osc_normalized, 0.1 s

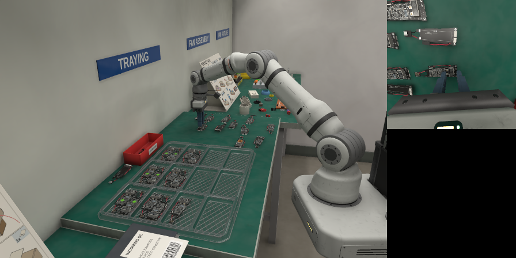R 499 -528 911, 0 0 -100, 25 97 0, 25. Base. Camera 490 873 1410, 3 -93 -35, -100 -2 -3

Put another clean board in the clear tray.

[0.002, 0.002, -0.031, 0.000, 0.000, 0.000, 0.55, 0.000, 0.000, 0.000]
